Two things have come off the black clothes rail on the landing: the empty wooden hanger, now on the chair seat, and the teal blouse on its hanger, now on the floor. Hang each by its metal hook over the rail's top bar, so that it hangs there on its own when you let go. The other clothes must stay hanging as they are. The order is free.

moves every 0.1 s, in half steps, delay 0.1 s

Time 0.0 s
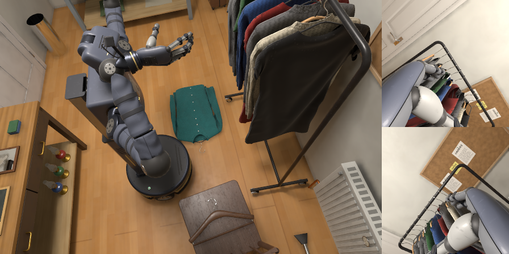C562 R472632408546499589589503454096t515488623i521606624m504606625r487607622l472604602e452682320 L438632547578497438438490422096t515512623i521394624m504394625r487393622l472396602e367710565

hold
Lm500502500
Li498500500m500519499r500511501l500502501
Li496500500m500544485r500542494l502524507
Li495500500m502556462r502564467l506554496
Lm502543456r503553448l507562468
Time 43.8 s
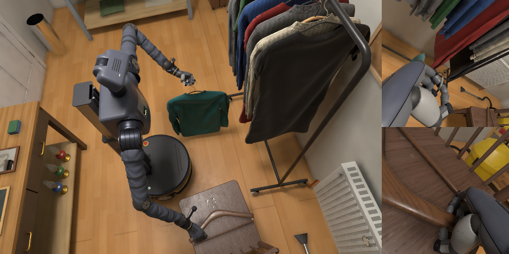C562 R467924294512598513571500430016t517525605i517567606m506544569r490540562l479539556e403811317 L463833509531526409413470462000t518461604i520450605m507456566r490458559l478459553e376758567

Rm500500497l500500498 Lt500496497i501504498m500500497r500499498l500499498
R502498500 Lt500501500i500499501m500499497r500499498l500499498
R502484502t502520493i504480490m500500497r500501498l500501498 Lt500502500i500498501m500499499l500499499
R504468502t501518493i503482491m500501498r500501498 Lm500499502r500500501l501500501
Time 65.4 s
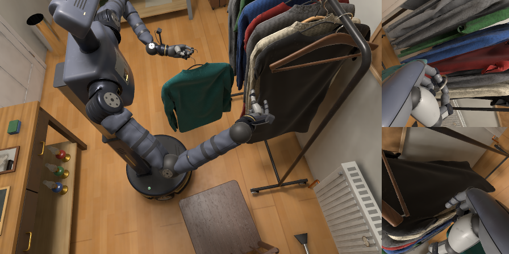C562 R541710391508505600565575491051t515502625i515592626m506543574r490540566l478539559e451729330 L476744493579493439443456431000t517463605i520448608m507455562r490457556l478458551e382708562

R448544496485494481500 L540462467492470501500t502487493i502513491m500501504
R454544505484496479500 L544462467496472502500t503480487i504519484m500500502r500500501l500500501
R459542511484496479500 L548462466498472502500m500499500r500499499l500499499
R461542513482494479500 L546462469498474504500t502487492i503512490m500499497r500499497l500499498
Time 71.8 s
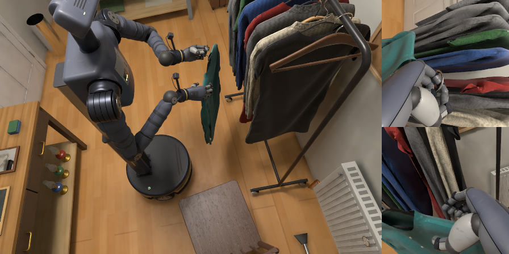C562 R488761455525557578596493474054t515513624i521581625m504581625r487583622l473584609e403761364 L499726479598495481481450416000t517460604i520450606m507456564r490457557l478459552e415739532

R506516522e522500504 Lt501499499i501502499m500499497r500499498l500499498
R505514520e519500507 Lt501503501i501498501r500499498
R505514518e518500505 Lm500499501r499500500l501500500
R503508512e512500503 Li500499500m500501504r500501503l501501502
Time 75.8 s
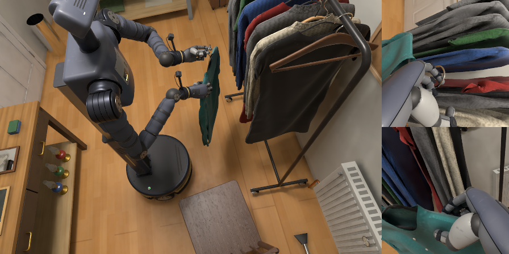C562 R490765460526557578596493474021t516525624i520560625m504561625r488562620l473562609e408760366 L499727479598495481481450416036t514488613i515417615m507456571r490460565l479461559e414740532

L498506498i500499500r500500502
L500504498i500503500r500500501
L500504498t501499500i500504500
Rt503539483i504476489m501490496r500498499l499499500 L500506498i500502500
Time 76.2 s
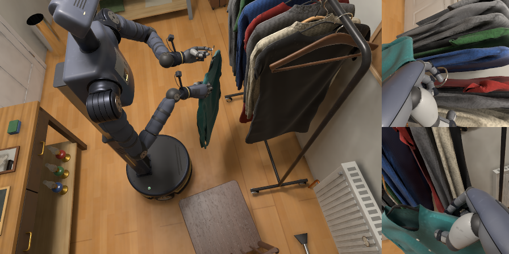C562 R490765460526558578596493474020t516525624i516560625m504560625r488561621l473561609e408760366 L499728479598495481481450416038t514490613i515416615m506456574r490460566l479461559e414740532

hold
L498504500
L490506501
L478506504
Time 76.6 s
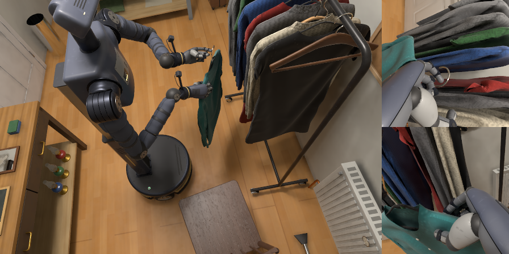C562 R490765460526558578596493473020t516525624i518560625m504561625r488561621l473560609e408760366 L498730479598495481481450416037t515489613i515417615m506456574r490460566l479461559e413740532

L470506506
L466506507
L468506506
Rt501539483l500499500 L470506506e483496515
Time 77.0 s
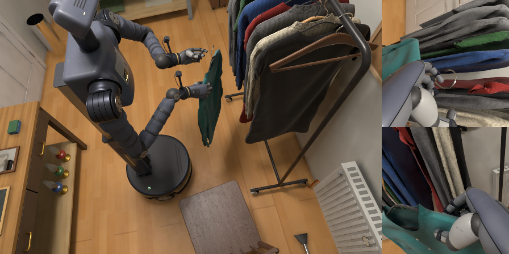C562 R490765460526558578596493474020t516525624i518560625m504561625r488561621l473560609e408760366 L492731480598495481481450416037t515489613i515417615m506456574r490460566l479461559e408741535

L474506504
L478504504
L484502503
L492500501
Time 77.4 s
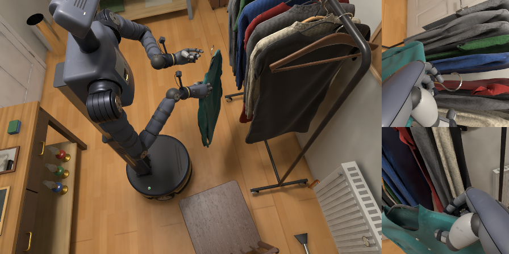C562 R490765460526558578596493474020t515525624i518560625m504561625r488561621l472560609e408761366 L487732481598495481481450416037t515489613i515417615m506456574r490460566l479461559e405740537

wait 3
L500500500
hold
L500500498
hold
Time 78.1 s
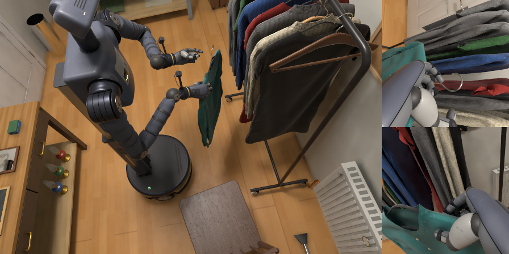C562 R490765460526558578596493474020t515525624i518560625m504561625r488561621l472560609e408761366 L487732481598495481481450416037t515489613i515417615m506456574r490460566l479461559e405740537

Rt500539483i502475489m501491497r500499500l499498500
hold
hold
R502494472502500500500e513494461
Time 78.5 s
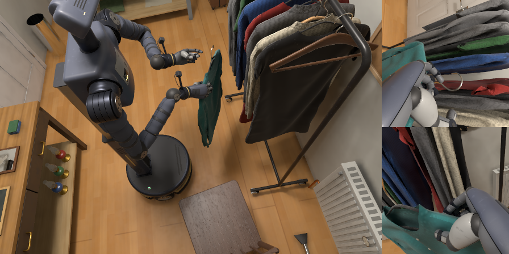C562 R490765460526558578596493474021t515525624i518560625m504561625r487561621l472560609e408761366 L487732481598495481481450416037t515489613i515417615m506456574r490460566l479461559e405740536

R506488439504500502500r500498500l500497499e515488431
R510482417504502502500e504484419
R509480407504502502500e498478416
R509480405504502502500e495472410 L498500498
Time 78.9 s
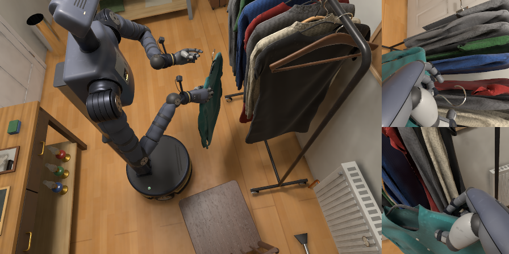C562 R491763450525557578596494473021t515525624i518560625m504561625r487561621l471559609e410758355 L487732481598495481481450416037t515489613i515417615m506456574r490460566l479461559e405740536

R509482405506502502500e493466410 L496500502500502500500
R509482407506502502500e493458410 L493506509502506500500
R509482407504502502500e491452410 L487510515502512500500
R509480405504504502500e489444413 L483514519504518502500
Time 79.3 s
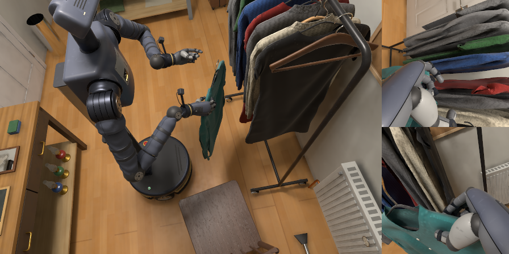C562 R494759426526555579596497471020t515525624i518560625m504561625r487561621l471559609e409748330 L486733482597495478478451416037t515489613i515417615m506456574r490460566l479461559e402737541

R507480405504504502500 L480516524504520502500
R505480407504504502500 L478516526504522502500
R505482405504508502500 L478518526504522502500
R503482406504512500500 L480518526506522502500
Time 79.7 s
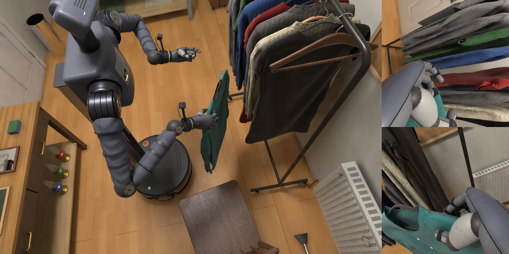C562 R495755408527554580595499469020t515525624i518560625m504561625r487561621l471559609e407738316 L482736485594497465468453418037t515489613i515417615m506456574r490460566l479461559e395729550

R501482406502514500500e460438451 L480516524506522502500
R499482408502516500500t499539483i502475488r500498500l501497500e459442459 L480516524504522502500
R497482408502518498500 L482518525504522502500
R497484406500518498500 L482518523504522502500
